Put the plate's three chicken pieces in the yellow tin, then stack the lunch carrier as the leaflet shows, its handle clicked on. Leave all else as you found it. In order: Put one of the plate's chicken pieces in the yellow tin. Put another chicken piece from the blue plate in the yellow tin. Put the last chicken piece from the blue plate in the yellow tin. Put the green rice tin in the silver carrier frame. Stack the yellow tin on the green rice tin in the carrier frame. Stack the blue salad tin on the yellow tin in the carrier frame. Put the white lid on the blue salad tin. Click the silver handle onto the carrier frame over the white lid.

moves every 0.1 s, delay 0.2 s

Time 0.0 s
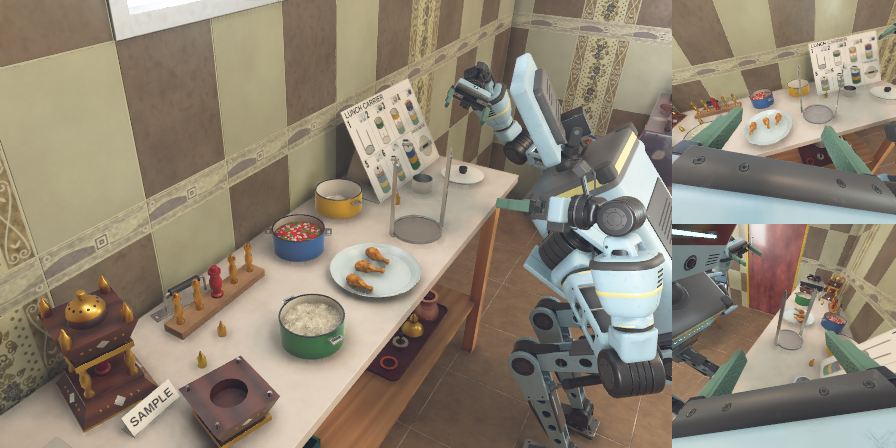C531 R597647658467527410410460521110e661694705 L592642511429525565569536562110e643699447

hold
R500499500 L500499500
R501495500e501495499 L501496500e504495499
R501490499e502489498 L501491499e507490499
R501486499e503485498 L501487499e508486498
R500484499e503482497 L501484500e507483498
R500480500e503478496 L500480500e506479497
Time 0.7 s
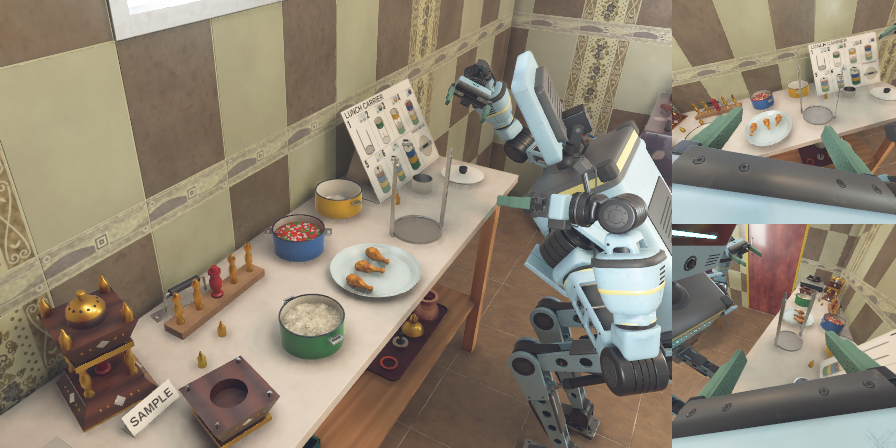C531 R597643658467527410411460521110e662689705 L592639511429525565569536562110e645695447

R501476500e503474496 L500477500e506475497
R501475500e502473496 L500475500500500500500e505473496
R500476500e502474496 L500476500e505475497
R499478500500500501500e502476496 L500477500e504477497
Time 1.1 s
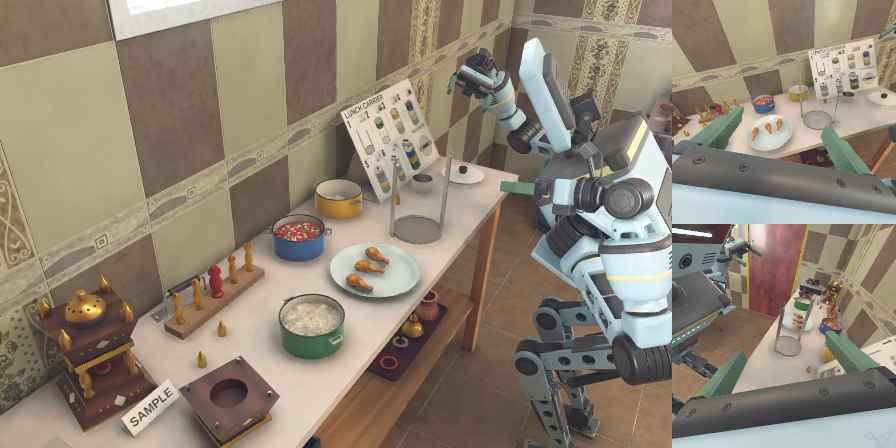C531 R598633657467527410411460521110e663678703 L593629511429525565569536562110e648684445

R499478500e502475497 L500477500e504476497
R500479500e502476497 L500478500e504477497
R500479500e502477497 L500479500e504479498
R500479500e502477497 L500479500e503479498
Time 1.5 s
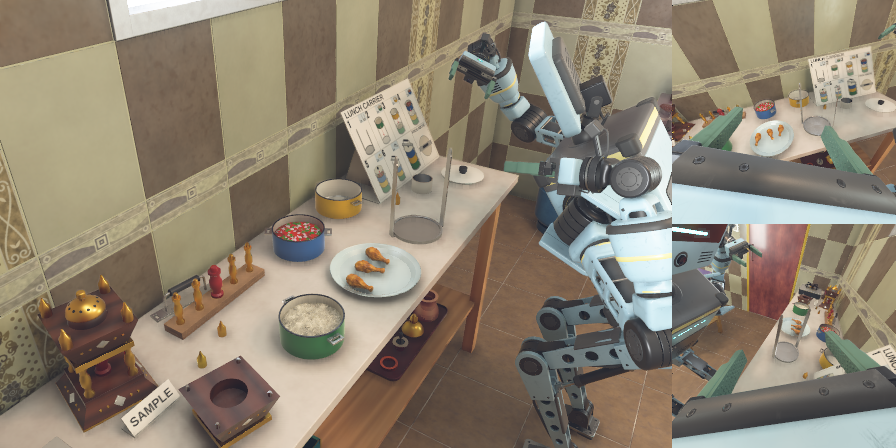C531 R597623657467527410411460520110e664667701 L593619511429525565569536562110e649672444

R500479500e502476497 L500479500e503478498
R500478501e501476497 L500479500e503478498
R500478501e501476497 L500478500e503477498
R500478500e501476498 L499477500e502477498
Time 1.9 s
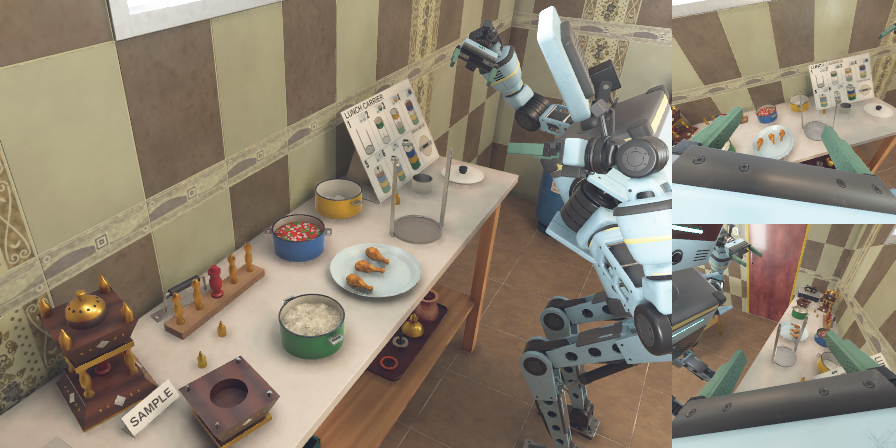C531 R597615657467527410411460520110e665659700 L593610511429525565569536562110e650665443

R500478499e501476498 L500477500e502477498
R500480500e501478498 L500479500500500501500e502479498
R500481500e501479498 L500481500e502481498
R500479500e501478497 L500480500e502480498
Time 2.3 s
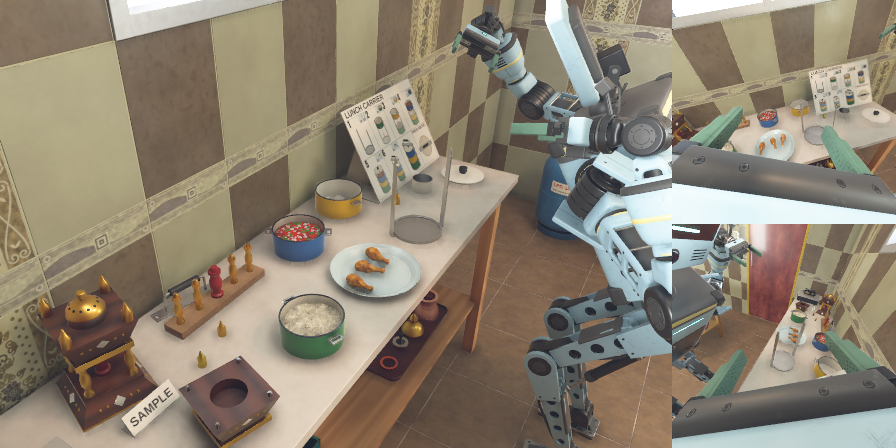C531 R597603657467527410411460520110e665646699 L593599511429525566569537562110e651652442

R500478500e501476497 L500479500e502478498
R500478500e502476497 L500479500e503477498
R500479500e502476497 L500478500e503477498
R500477500501500500500e502474497 L500476500e503476497
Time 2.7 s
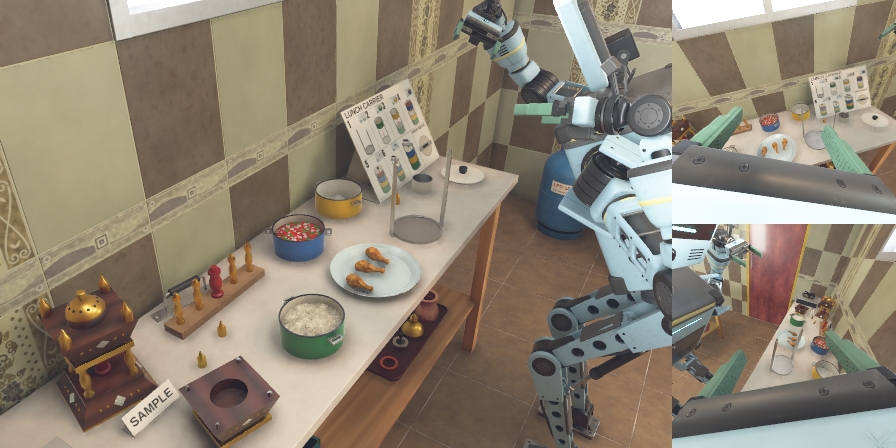C531 R597595658467527410411460520110e666639698 L593591511428524566569537562110e652644441

R500480499e502477497 L501480500e502480498
R500481499e503479497 L501482500e502481498
R501482500e503480497 L500483500e503481497
R501482501e504479496 L500482500e504480497
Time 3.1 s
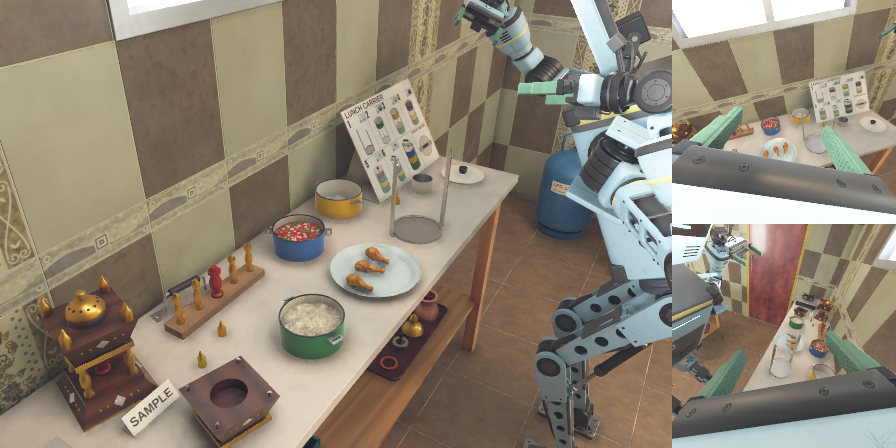C531 R597585657467528410411459520110e667626697 L593581511428524566569537562110e653632440

R500481501e504477496 L500480500e505478496
R499481500e504477495 L499481500e505478496
R499486500e504480495 L499484500e505480496
R499488500e506482495 L499487501e507482496
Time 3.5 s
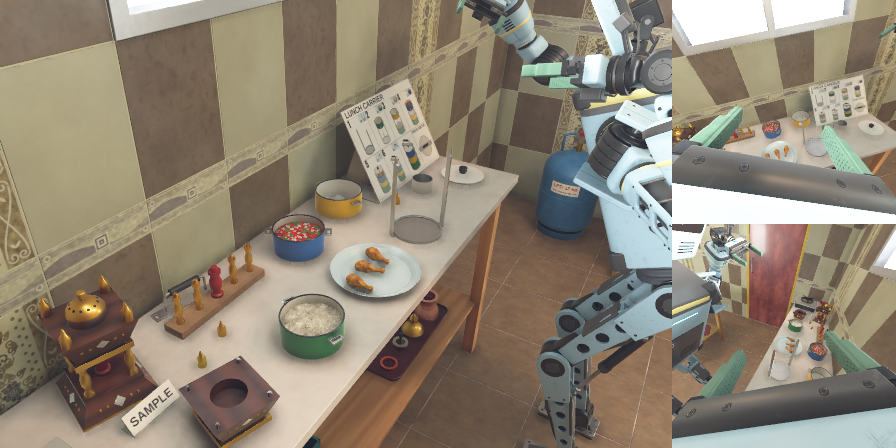C531 R598576657467528410411459520110e668616695 L593572511428524566569537562110e655622438

R499494501499500499500e505486495 L499492501e508485496
R498498501 L499497501500500499500e507490498
R498502501 L498500501
hold
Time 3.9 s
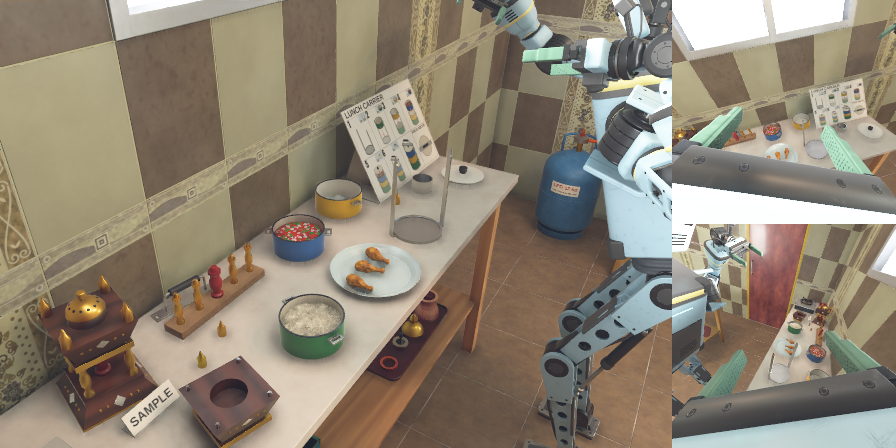C531 R597572658467527410411460520110e670610693 L592568511428524566569537562110e657616437

hold
hold
hold
B501501500
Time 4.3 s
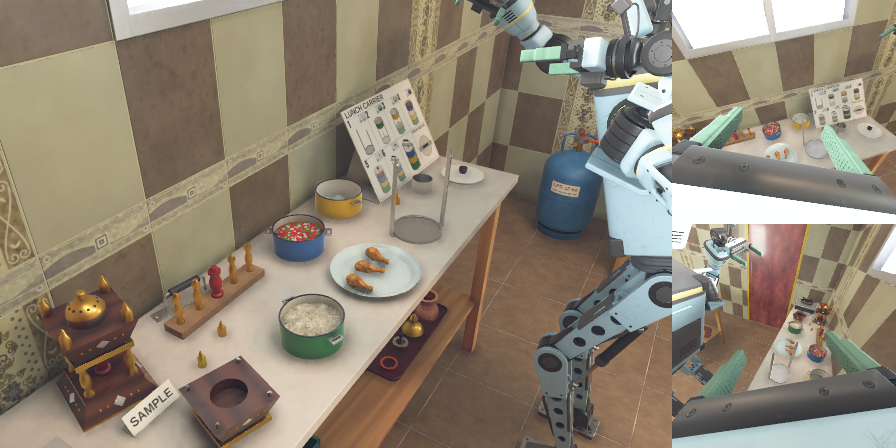C531 R597573658467527409410461520110e670610693 L592568511429525566570536562110e658615437

B504505500
B509511500
B514518501
B518523501
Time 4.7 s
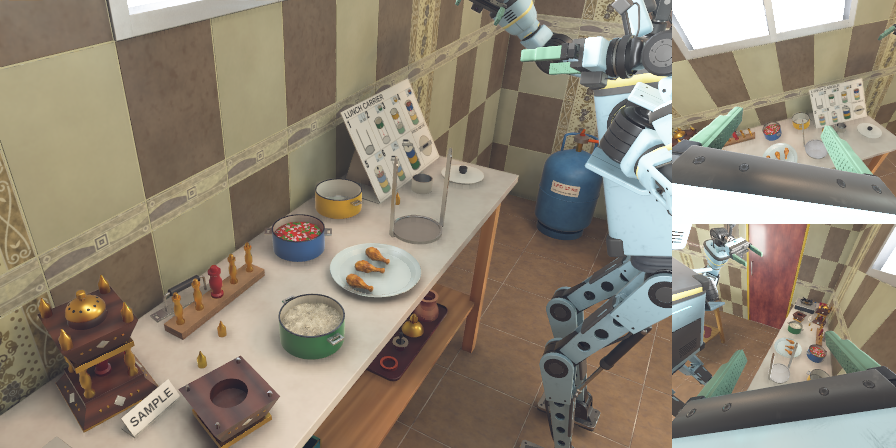C531 R596573658467527409411460521110e667610692 L591567511429525566570537562110e655615436

B522528501
B525531501
L500500500 B526533501
B527534501
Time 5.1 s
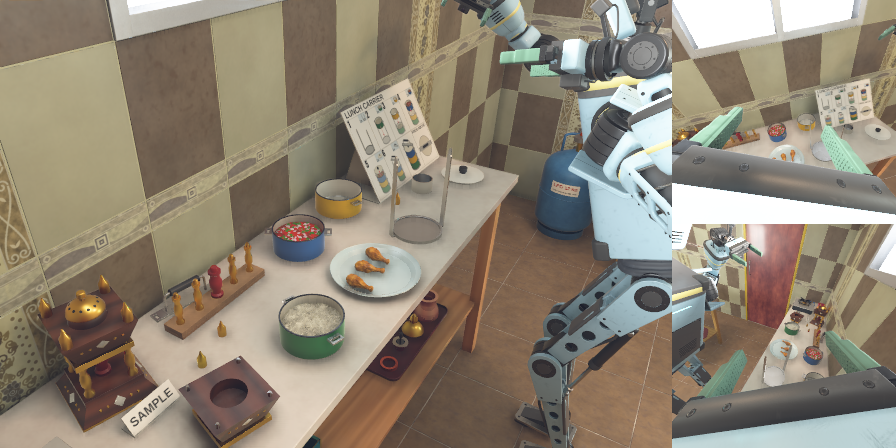C531 R582573653468527409410460520110e652610687 L578568506429525565569536562110e642615431

B527534501
B525532501
B523529500
B521526500
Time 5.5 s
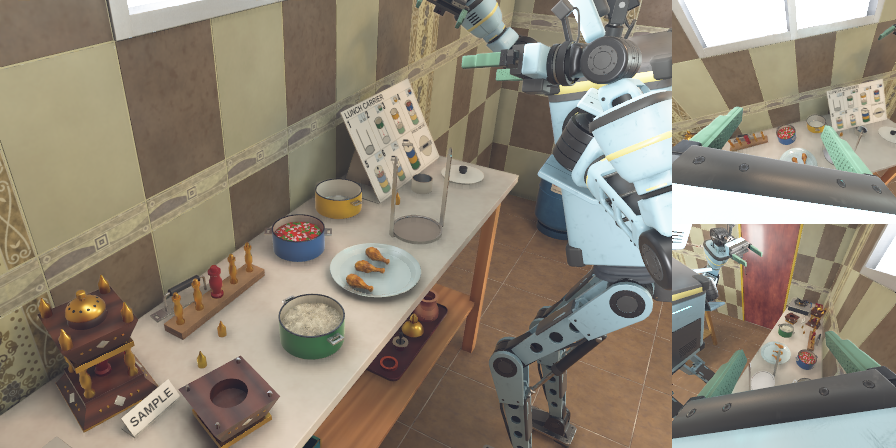C531 R563573646468527409410460520110e634610680 L559568499428525565569536562110e624615425

B517522501
B513517501
B509511500
hold
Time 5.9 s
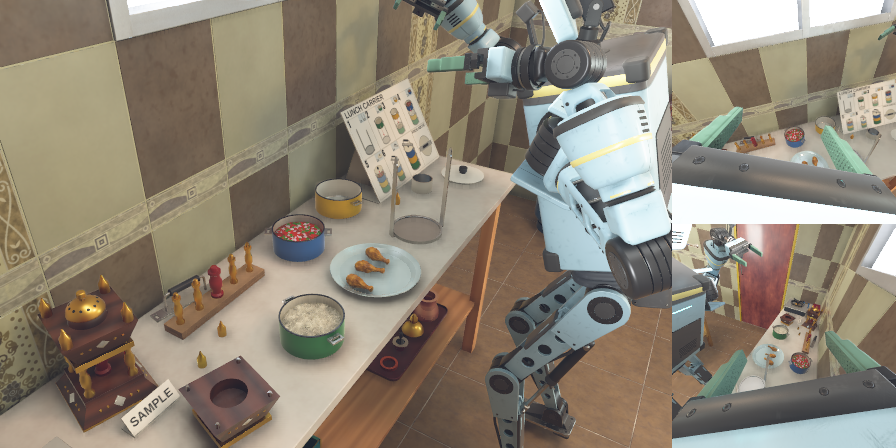C531 R549573641468527409410461520110e622610676 L546568494428525565569536562110e612615420

hold
hold
hold
hold
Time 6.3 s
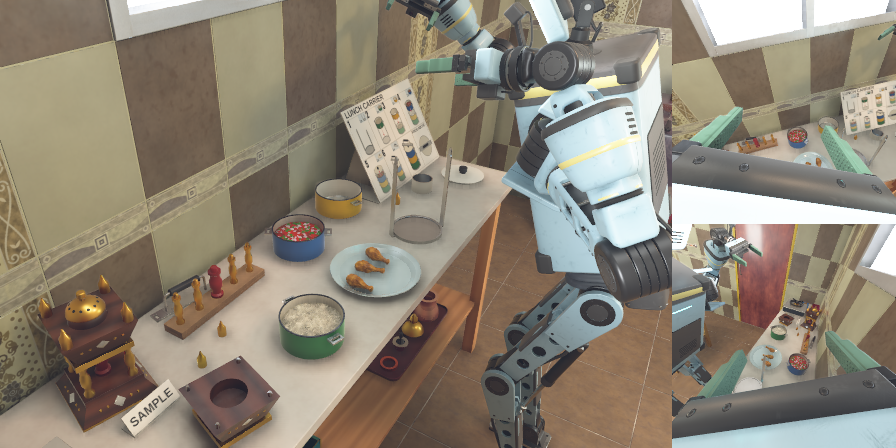C531 R548573641468527409410460520110e621610676 L544568494428525565569536562110e611615420

hold
hold
hold
hold
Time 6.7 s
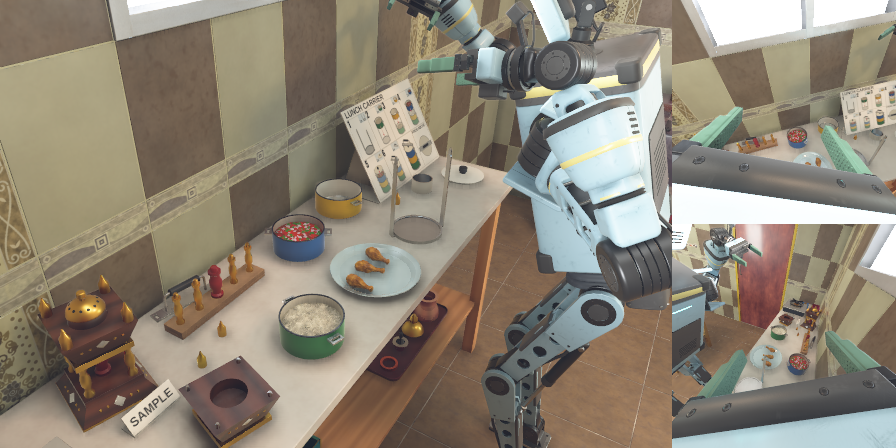C531 R548573640468527409410460520110e621610676 L544568494428525565569536562110e611615420

hold
L495502505498501499460
L490505513496503497460
L482509523493505495460
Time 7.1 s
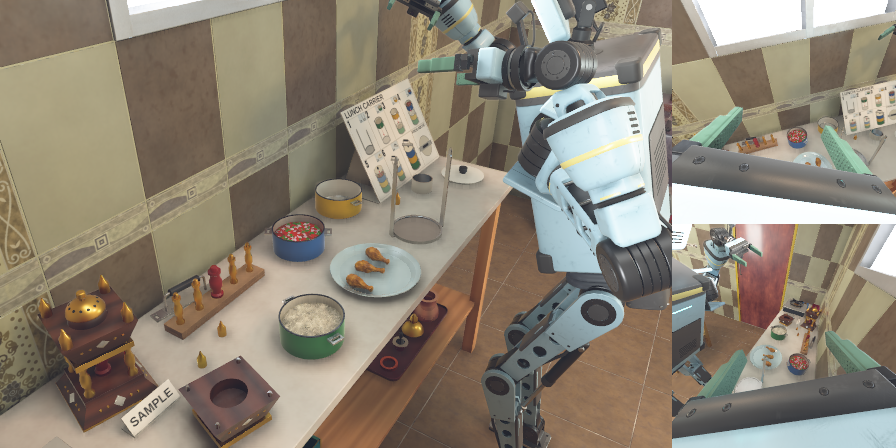C531 R548573640468527409410460520110e621610676 L543568494429526565570537562103e610614420

L474514530490506493460
L470519535489508491470
L469523537489508490500
L470527536489508489500e440482514
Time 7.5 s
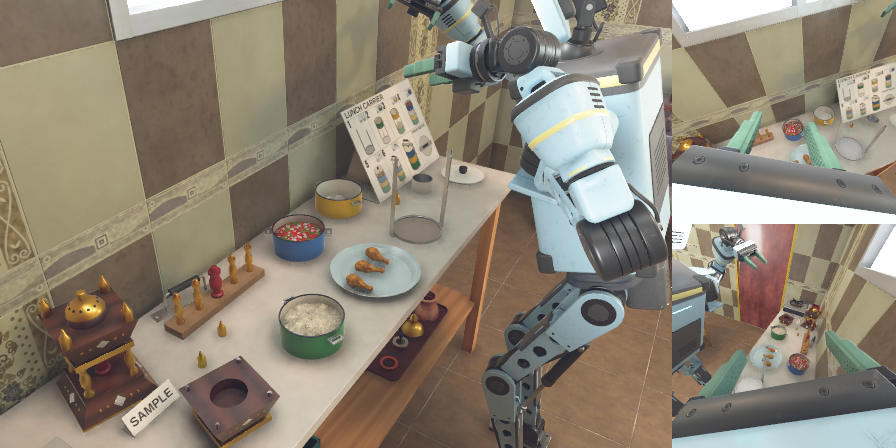C531 R548573640468527409410460520110e621610676 L533574507439542567579536549045e595602420

L472529534490507489500e437492520
L474533532490506489500e439501524
L477538530490504488500e440511529
L480542526490502488500
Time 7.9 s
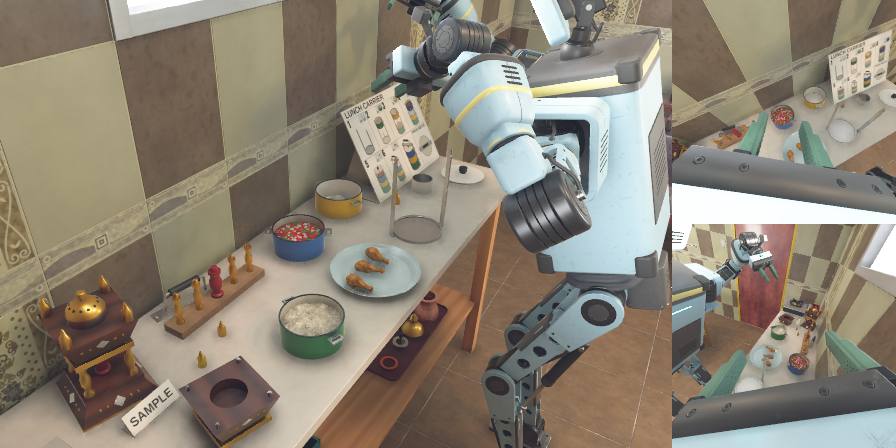C531 R548573640468527409410460520110e621610676 L522585520454560565589529536044e575597425

L482545523490501488500
L485549519490498488500
L488550515490496489500
L492552511490494490500
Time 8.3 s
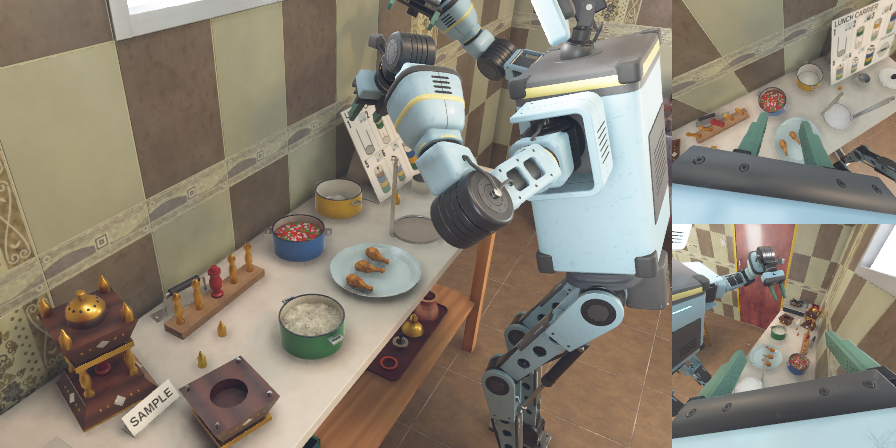C531 R548573641468527409410460520110e621610676 L512607532470578554594515530044e548606440

L495554508490492491500
L497554504490490492500
L499554501491489494500
L502555498491488495500
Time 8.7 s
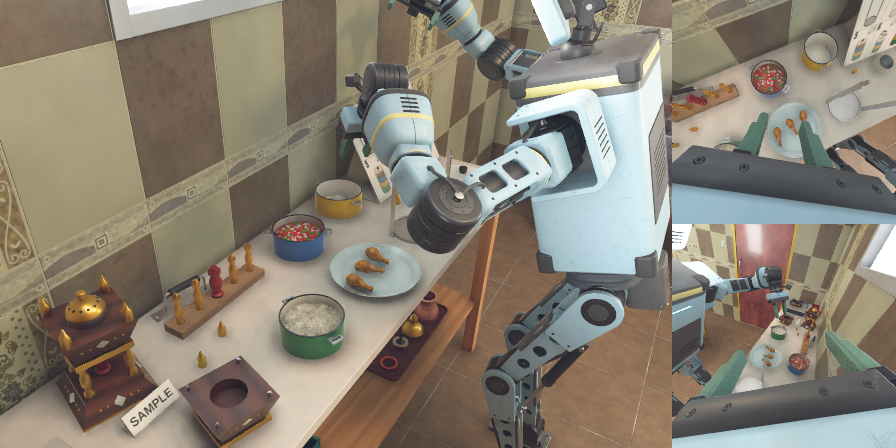C531 R548573640468527409410460520110e621610676 L509631536477589539592506540044e542613447

L504554496491487496500
L505553494491486497500
L506553492491485499500
L508553490492484500500e500514504
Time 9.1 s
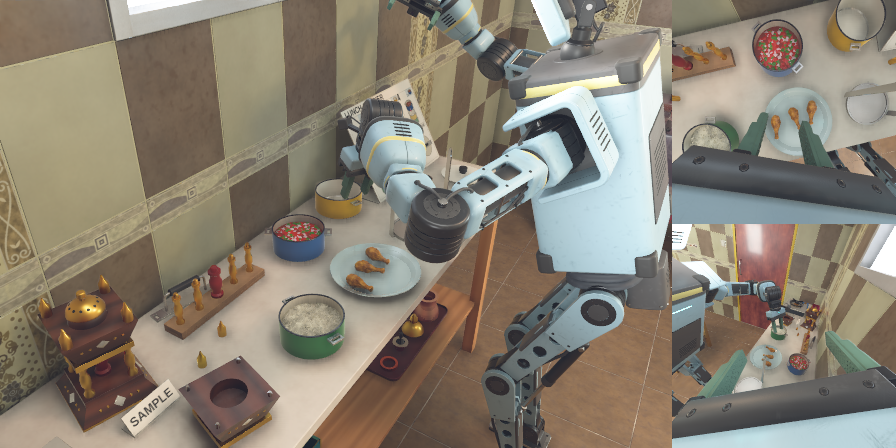C531 R548573640468527409410460520110e621610676 L510652535477594524584506554044e541618449

L509551490493484501500e500514504
L509547489493485503500
L509543489494486503500
L506531492496490502500
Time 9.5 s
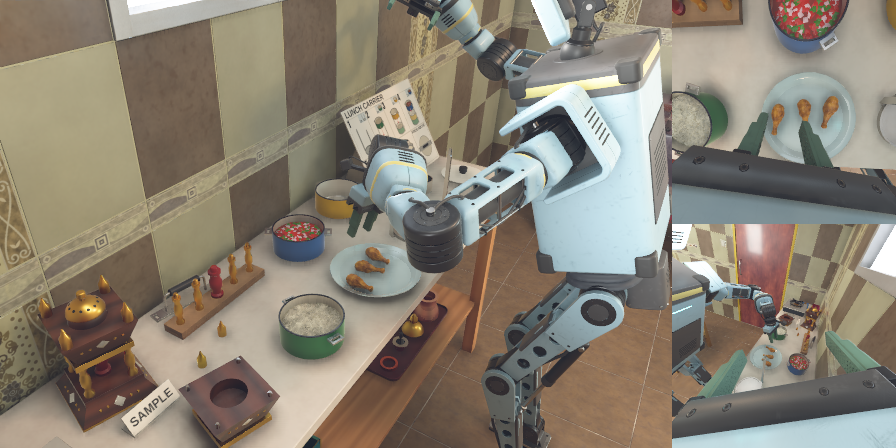C531 R548573640468527409410460520110e621610676 L514676531474596506568514572044e540624451

L504519495497493502500
L503509498
L501503500
hold
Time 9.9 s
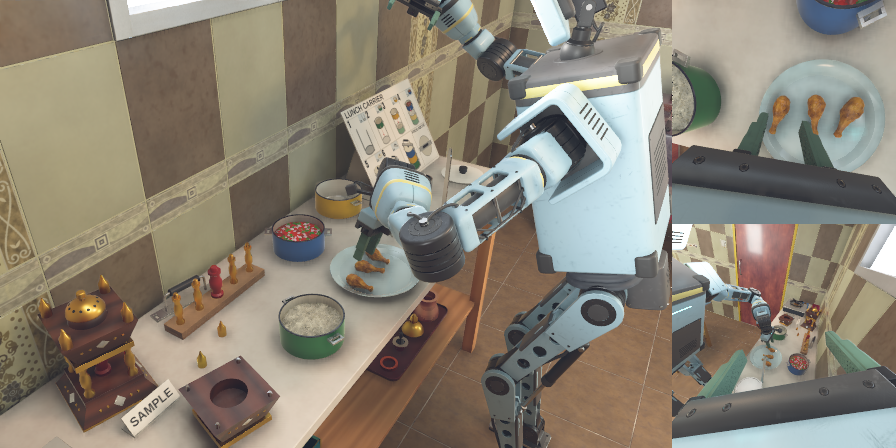C531 R548573640468527409410460520110e621610676 L516688528470595497557521580044e541631453

hold
L498505500
L495513499501500499500
L492523499502500498500
L490529499502501498500
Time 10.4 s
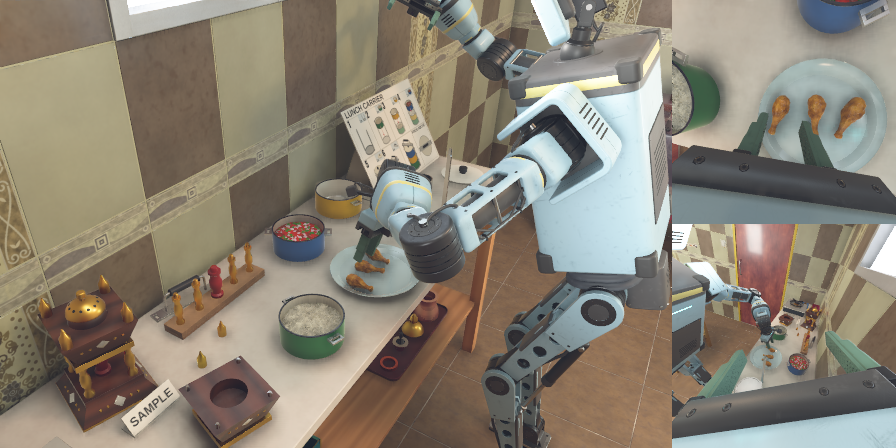C531 R548573640468527409410460520110e621610676 L516690528470595497557520579044e541632453

L492528498
L496523497
L498516498
L499510499
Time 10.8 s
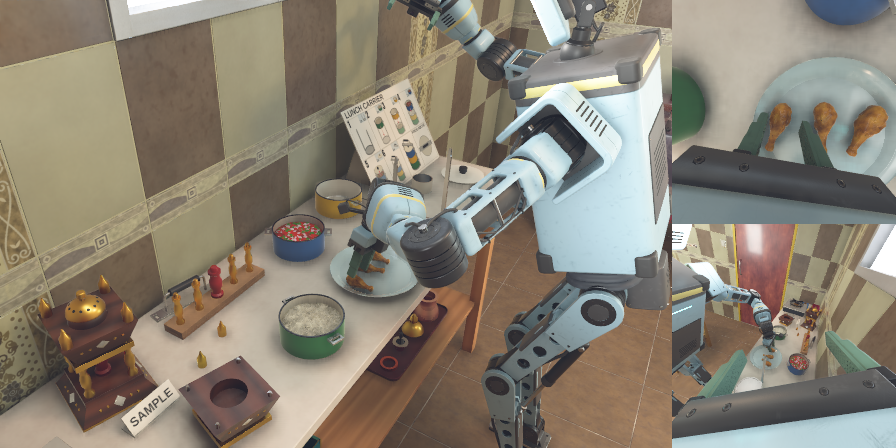C531 R548573640468527409410460520110e621610676 L512701527473596499558517579044e542635453

hold
L500501499
hold
hold
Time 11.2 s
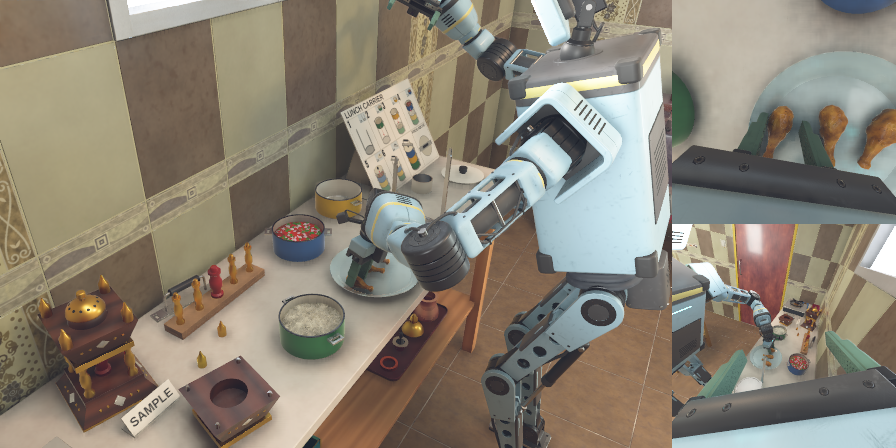C531 R548573640468527409410460520110e621610676 L512705526472596499558517579044e543636453

L500500500500500500487
hold
hold
hold
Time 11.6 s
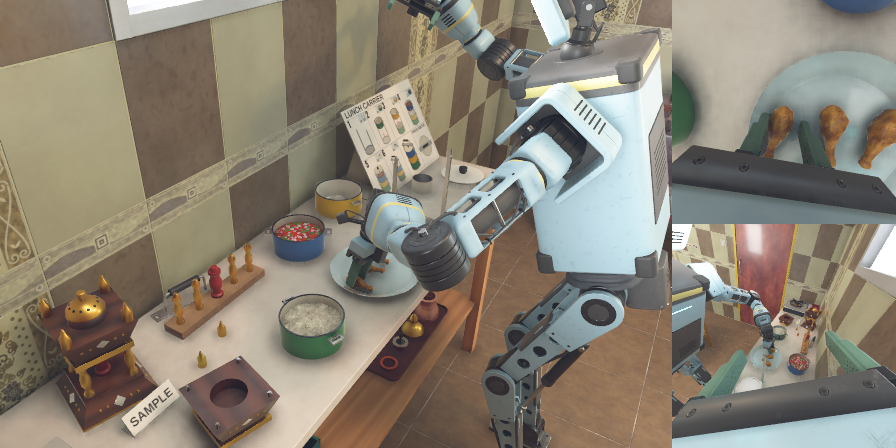C531 R548573640468527409410460520110e621610676 L512705526472596499558517579034e543636453

L500499500
L500493500
L500486502
L498477511501500500500
L496471521501500499500
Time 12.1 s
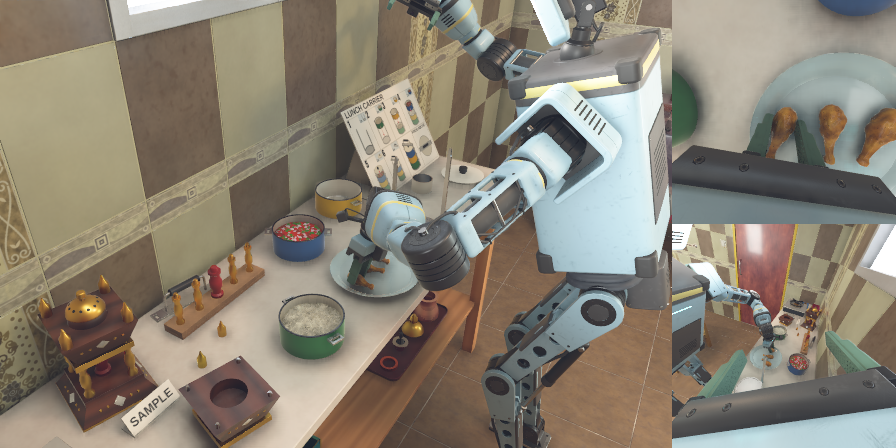C531 R548573640468527409410460520110e621610676 L512702526472596499558517579031e542635453

L495469531501501499500e485502523
L493469538501501499500
L492471542502501499500
L493475544502501498500
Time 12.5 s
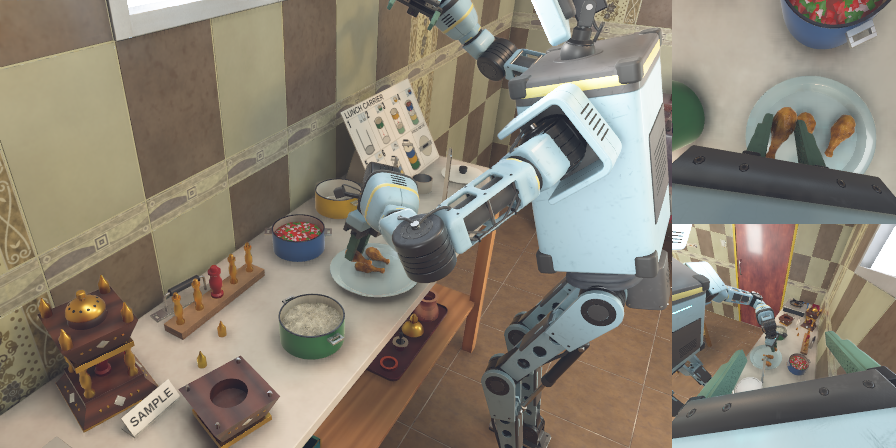C531 R548572640468527409410460520110e621610676 L509688539473596501559515579031e536636462

L492477546
L491481548501501499500
L492485548501501499500
L492487549502501499500
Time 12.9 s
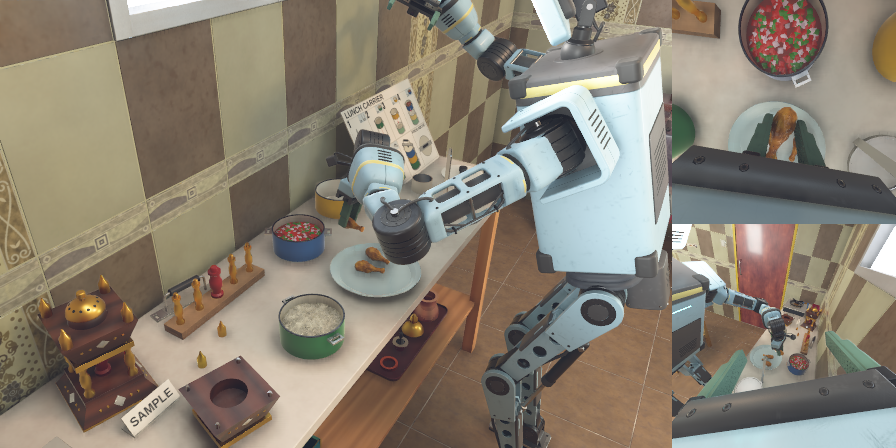C531 R548573640468527409410460520110e621610676 L505679559476597504561512579031e529639482

L491489550502501499500
L491492550502501499500
L491494550
L491497549502501500500
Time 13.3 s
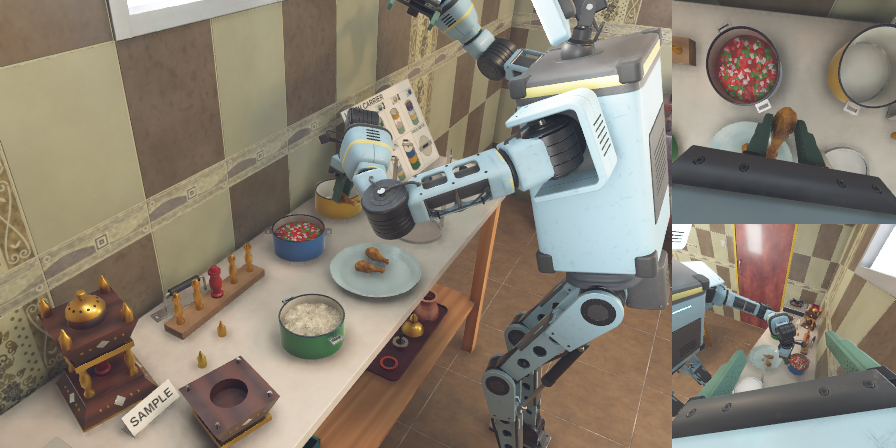C531 R548573640468527409410460520110e621610676 L501674581478597507562509578031e526638504

L491500551502501499500
L491503550502501499500
L492506546502501500500
L492509540502501500500
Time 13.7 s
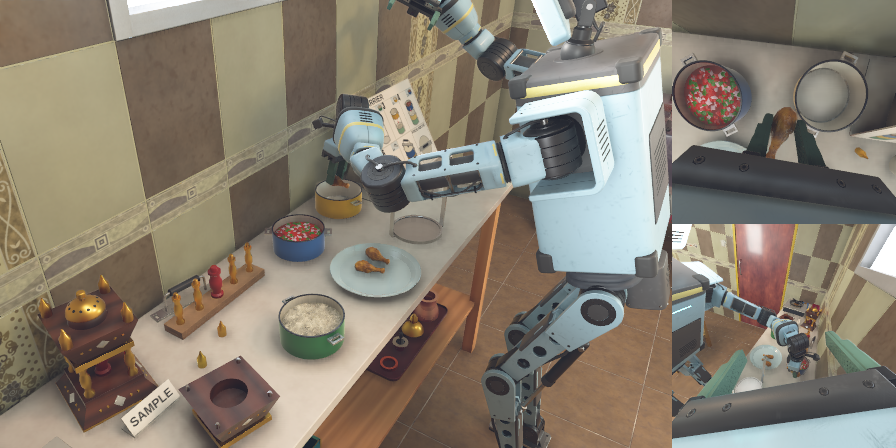C531 R548573640468527409410460520110e621610676 L498673601480598508563506577031e527635520

L494508529
L496506518
L498504508
L499501502
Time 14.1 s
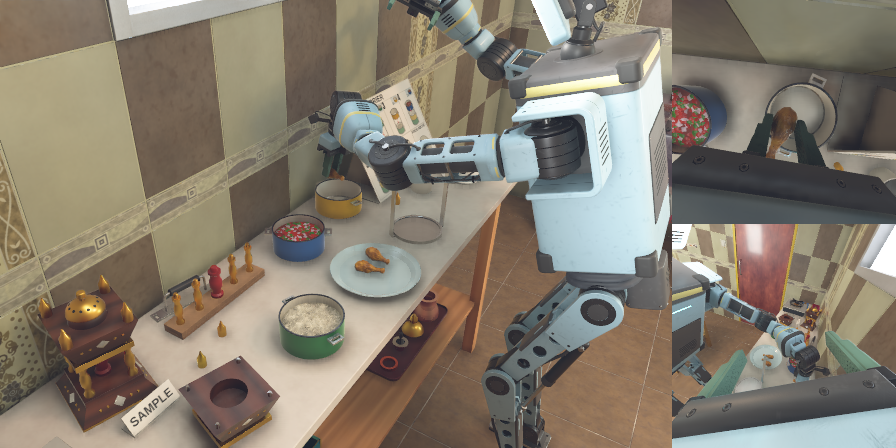C531 R548573641468527409410460520110e621610676 L495677617481598510564505577031e532631540

hold
hold
hold
L500506500
L500513500
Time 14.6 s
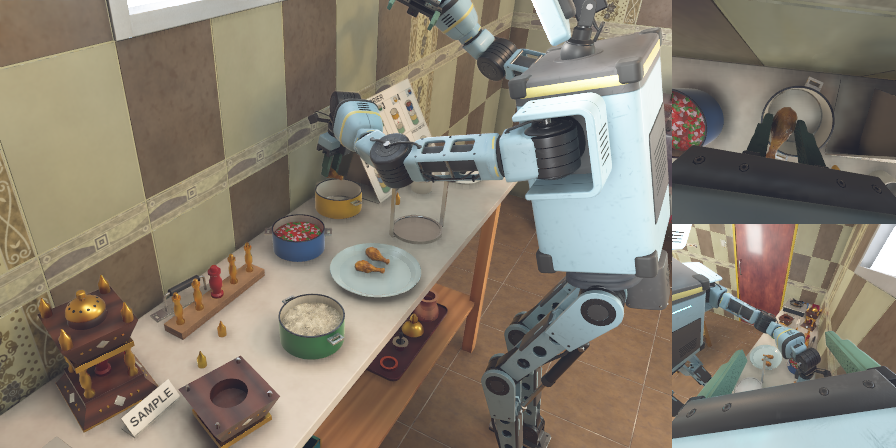C531 R548573640468527409410460520110e621610676 L495677618480597511564505577031e533631540

L501523501500501500500
L502531501
L501536500
L500534500
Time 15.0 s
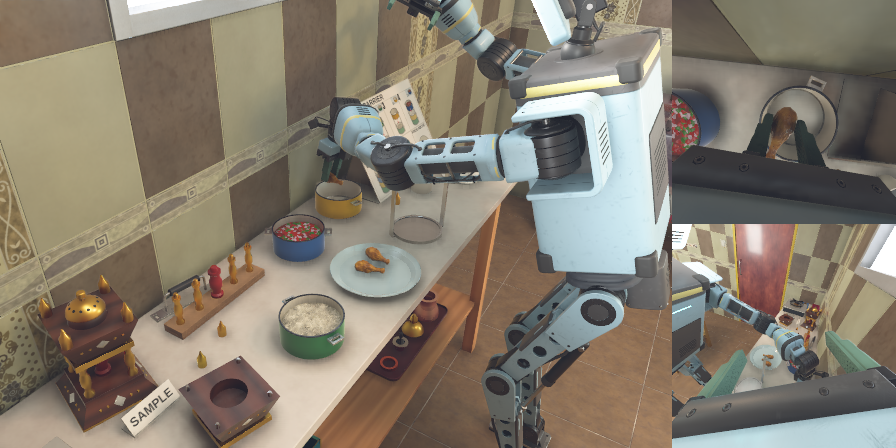C531 R548573640468527409410460520110e621610676 L495684618480597511564505576031e534635540

L500527500
L500520500
L500514500
L500512500
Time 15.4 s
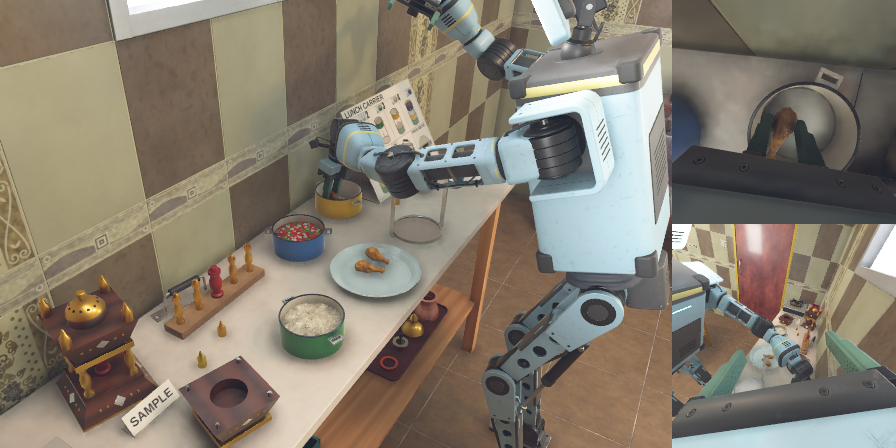C531 R548573640468527409410460520110e621610676 L495697618480597511564505576031e537639541

L500510500
L500509500
hold
hold
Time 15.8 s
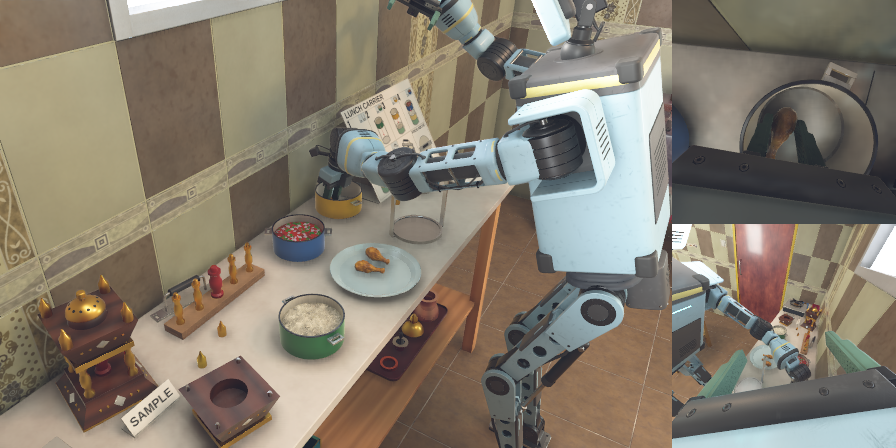C531 R548573640468527409410460520110e621610676 L495703618480597511564505576031e538641543

L500500500
hold
L500500500500500500505
hold
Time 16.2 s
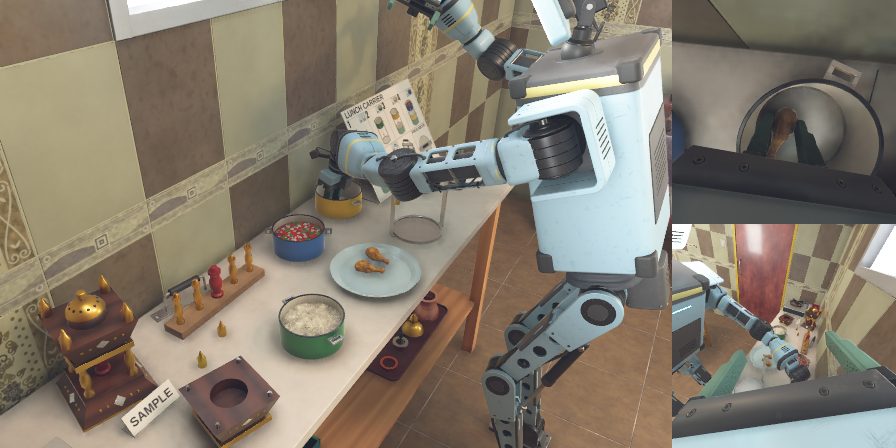C531 R548573640468527409410460520110e621610676 L495704618480597511564505576031e539641543

L500498500
L500493500
L501485501
L501474501
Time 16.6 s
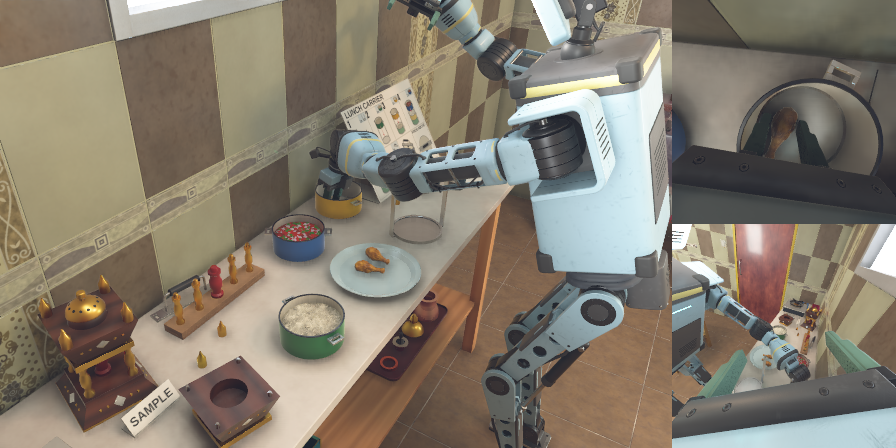C531 R548573640468527409410460520110e621610676 L495703618480597511564505576036e538640542

L501466499
L502465490500501500500
L503469479501502500500
L504478465502502500500
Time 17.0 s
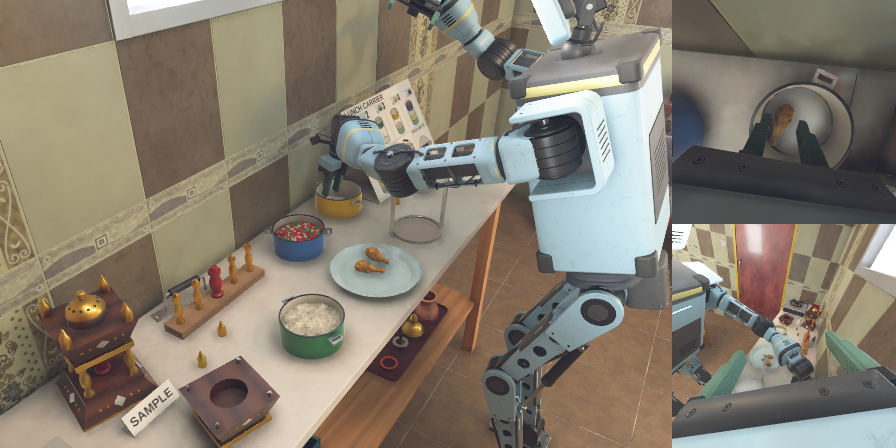C531 R548573641468527409410460520110e621610676 L496689617480597511565505576036e534636538

L506487455502503501500
L508493450502504501500e490513443
L511495450503504500500e494512442
L514499451502503500500
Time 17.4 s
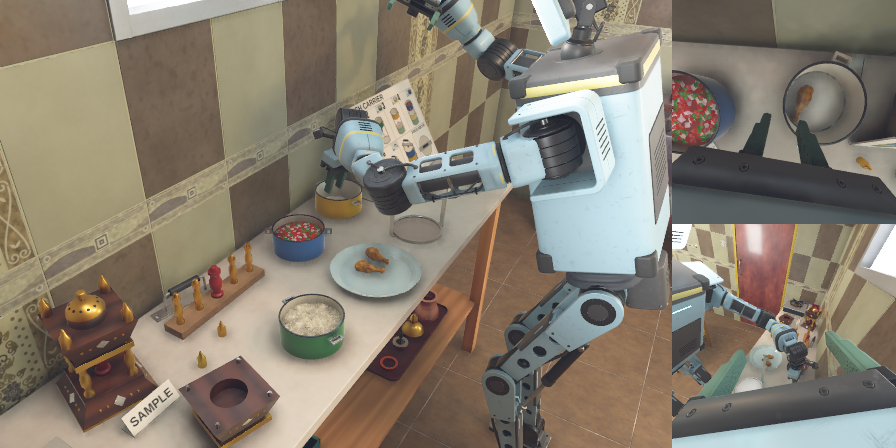C531 R548573640468527409410460520110e621610676 L498682601479597515568504574036e528638522

L516502452502503501500
L519504453503504501500
L522506454502504500500
L525509456502503500500
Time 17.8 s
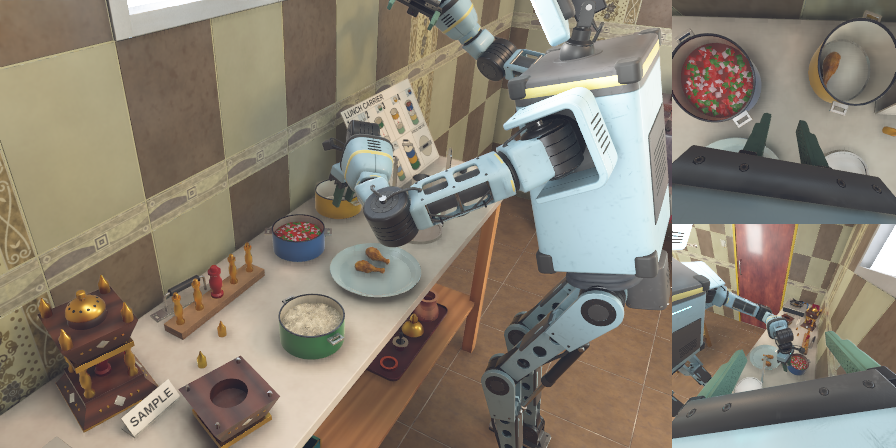C531 R548573641468527409410460520110e621610676 L505681580478595520571502570036e528642497

L527511460502503501500
L529512465502503501500
L529511470502503500500
L522509479501502500500
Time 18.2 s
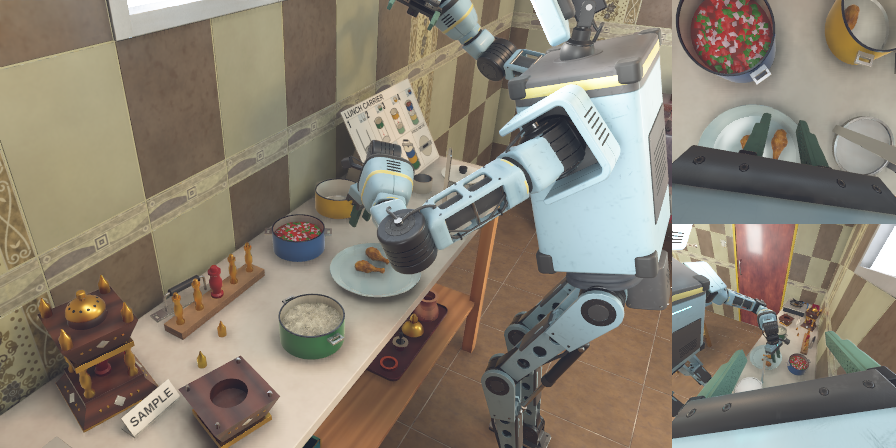C531 R548573640468527409410460520110e621610676 L518686559477594525575501566036e535641469

L514506488501502500500
L506503495
L501502498500500500500
L500500500
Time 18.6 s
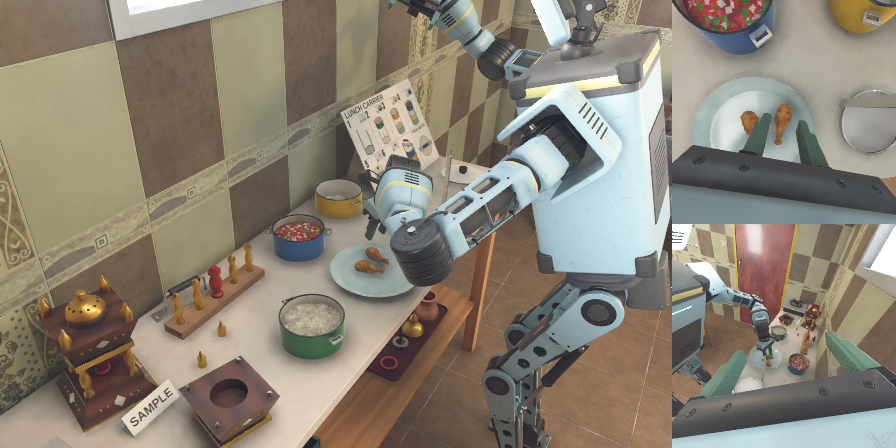C531 R548573640468527409410460520110e621610676 L525689553478594527577500564036e538640462

hold
hold
hold
L499506502500500500508
L499514503
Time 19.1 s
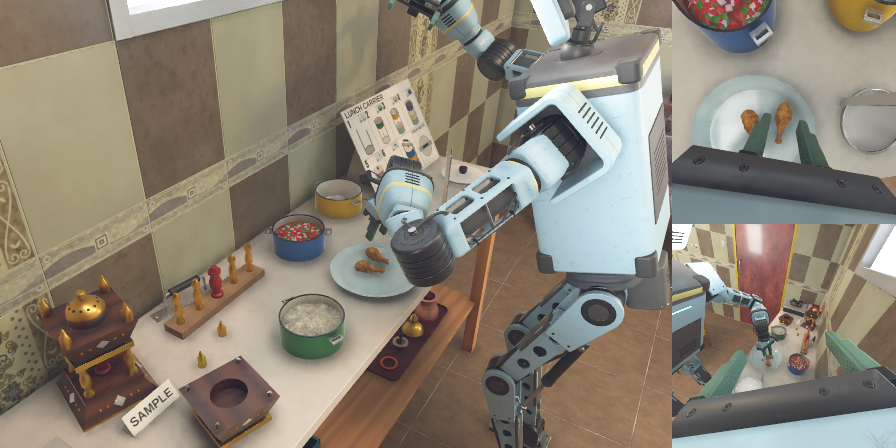C531 R548573640468527409410460520110e621610676 L525689553478594527577500564036e539639461

L498523505500499500500
L497529506
L498528504
L499523501
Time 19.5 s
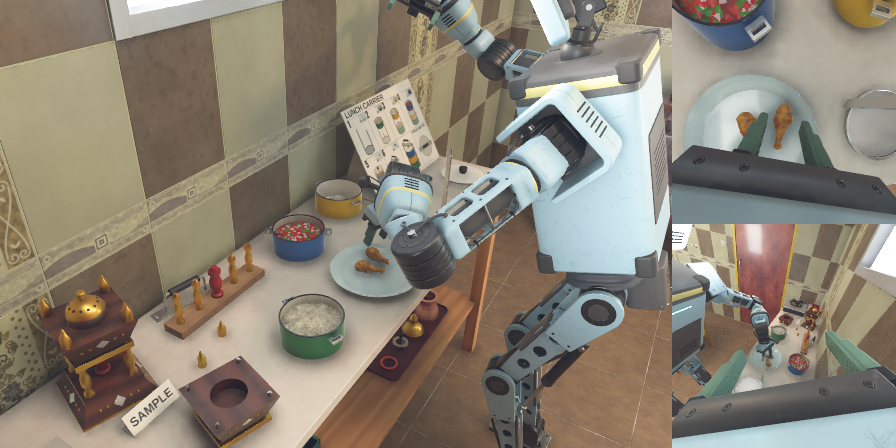C531 R548573640468527409410460520110e621610676 L524696555478594527576500565044e540644463

L500515500
L501510500
L500505500
hold
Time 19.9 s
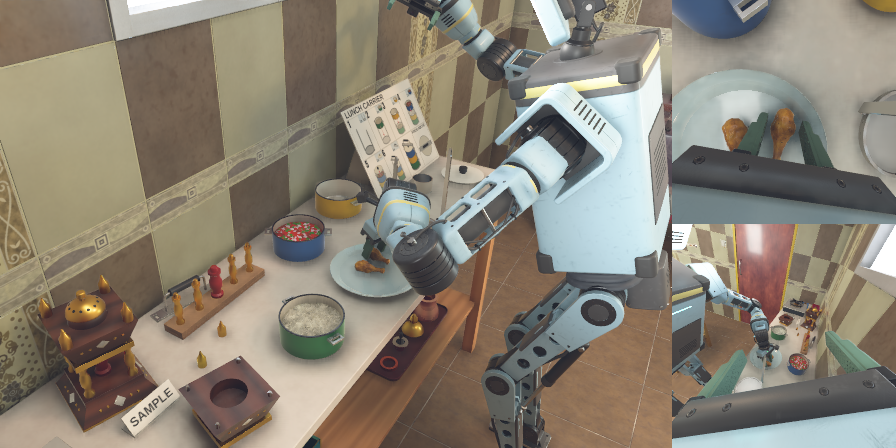C531 R548573640468527409410460520110e621610676 L524705555478594527576500565044e541647464

hold
L500500500500500500487
hold
hold
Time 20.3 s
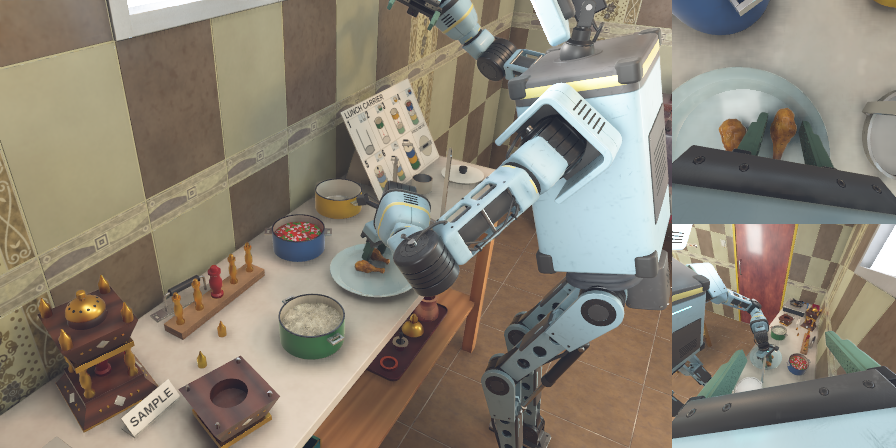C531 R548573640468527409410460520110e621610676 L524706555477594527576500565037e541647464

hold
L500499500
L500493500e497494500
L498485502
L492478510499504499500
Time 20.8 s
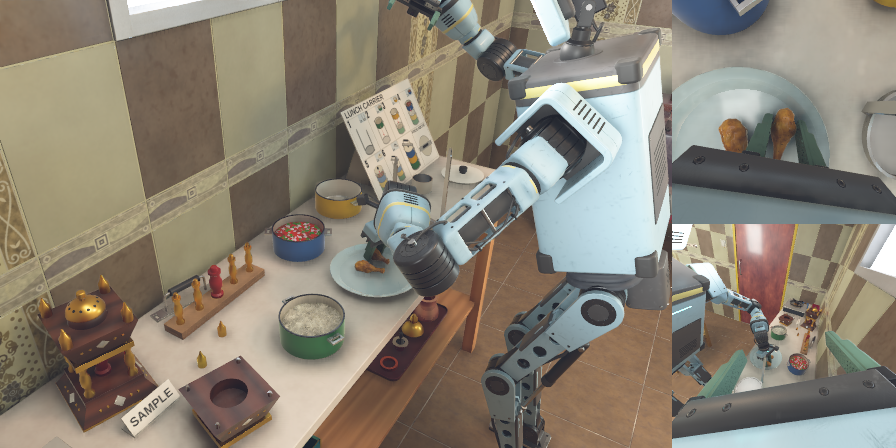C531 R548573640468527409410460520110e621610676 L524705555477594527576500565032e541646464

L485473520498509498500
L479470529498512498500
L477470534499513498500
L478471538499514497500
